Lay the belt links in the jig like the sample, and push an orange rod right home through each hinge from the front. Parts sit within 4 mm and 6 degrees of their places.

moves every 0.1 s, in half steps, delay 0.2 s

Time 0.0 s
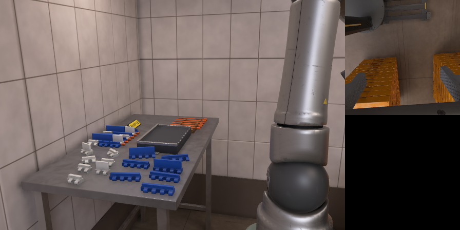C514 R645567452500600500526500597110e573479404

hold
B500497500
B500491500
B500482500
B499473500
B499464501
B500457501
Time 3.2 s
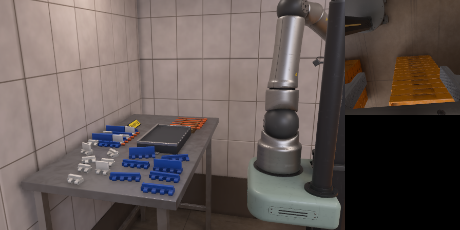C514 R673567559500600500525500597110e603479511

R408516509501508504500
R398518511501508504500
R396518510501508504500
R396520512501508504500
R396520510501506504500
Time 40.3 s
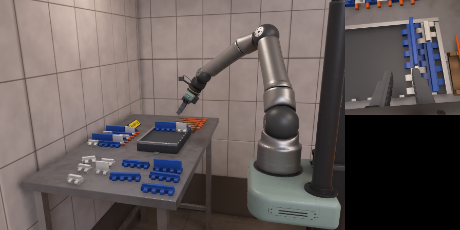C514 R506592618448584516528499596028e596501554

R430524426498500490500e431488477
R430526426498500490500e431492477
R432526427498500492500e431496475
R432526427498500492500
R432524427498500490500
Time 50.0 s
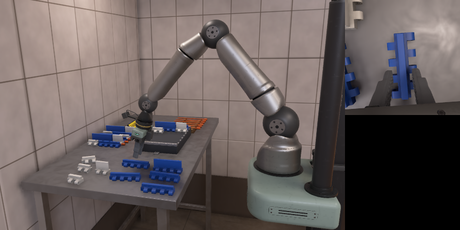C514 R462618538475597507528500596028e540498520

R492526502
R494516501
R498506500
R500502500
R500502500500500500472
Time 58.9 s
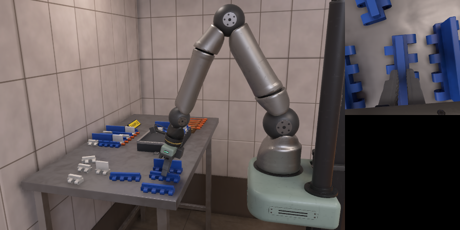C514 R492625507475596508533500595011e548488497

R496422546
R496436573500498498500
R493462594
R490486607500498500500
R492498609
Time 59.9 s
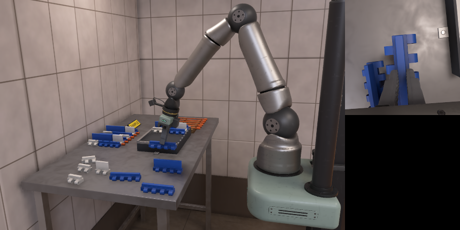C514 R489607548476597508530500595011e563486520

R494500608
R492502609
R492502609500498500500
R492502609
R494502606
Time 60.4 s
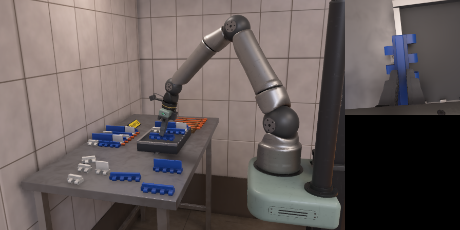C514 R487607575475597507529500596011e562494537

R493504604502498500500
R493506596
R494510573
R497510548
R499506523
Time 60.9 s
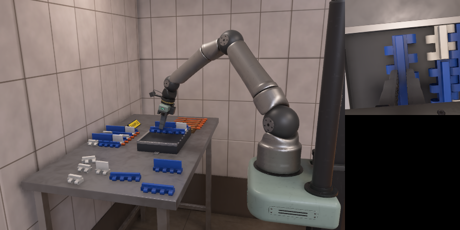C514 R485609607475597507527500596011e560507553

R499502506
hold
hold
R500502500500500502500
R500504498
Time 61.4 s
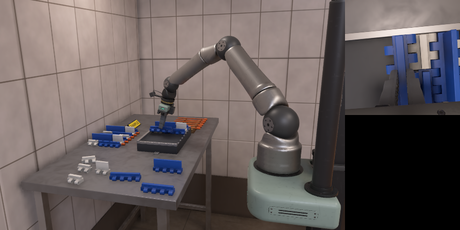C514 R485610614475597507527500596011e559511557

R500510498
R498516500
R500518502
R500516502
R500508500
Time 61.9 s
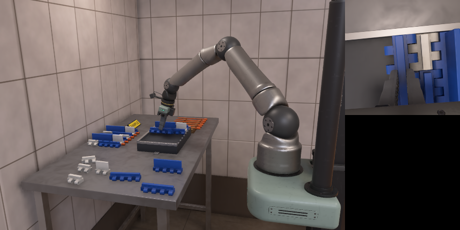C514 R484613614474596507527500596011e559512557

hold
hold
hold
R500500500500500500517
hold
hold
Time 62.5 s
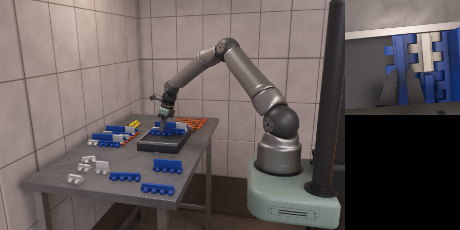C514 R484615614474596507527500596011e558513558

hold
R500498500
R495484497500498502500
R485470489500496502500
R464468467500492500500
R436474445500488500500
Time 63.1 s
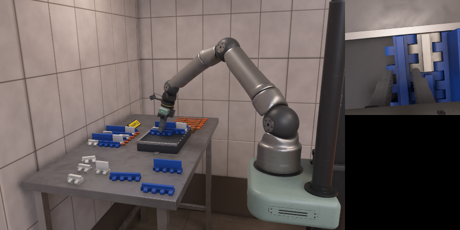C514 R484613614474596507527500596028e559512558

R424488436500486502500
R421502434501484504500e467512491
R421510432499484502500
R421512432499484502500
R419510433501484504500
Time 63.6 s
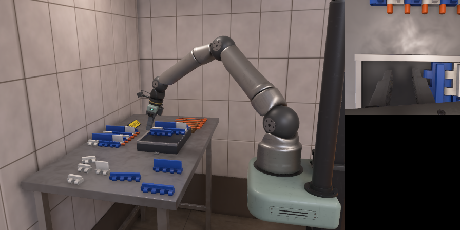C514 R467608600472596505515500599028e552512553

R421510432501484504500
R421512432500484502500
R421512434500484502500
R421510434499484502500
R421510434499484504500
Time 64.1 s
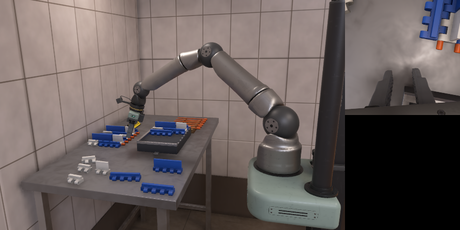C514 R445611581469595500500500600028e539518549

R421512434501484504500
R421512434500484502500
R424512439500486502500
R431514448499488504500
R444512462499492502500
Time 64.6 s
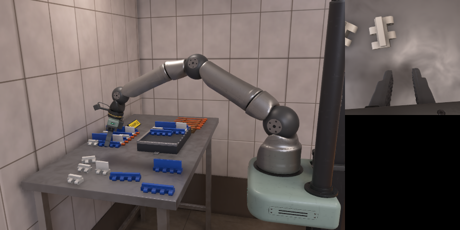C514 R423614562468594494484500599028e524529542

R460512476500496500500
R479508488500498502500
hold
hold
hold
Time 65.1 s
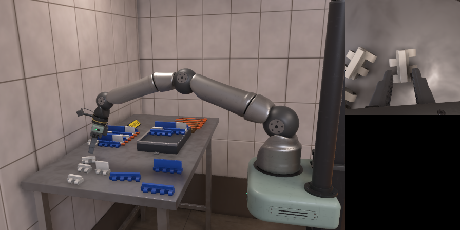C514 R409618553467594492477500597028e514541536

R496514499
R490528500
R487532499502500500500
R491526498
R494516499
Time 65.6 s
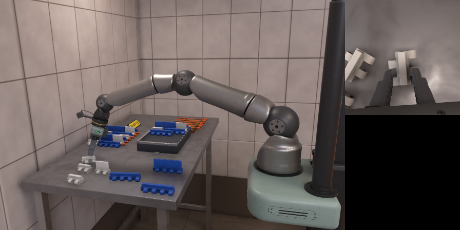C514 R408621553466594492478501597028e513543536

hold
hold
R500500500500502500472
hold
hold
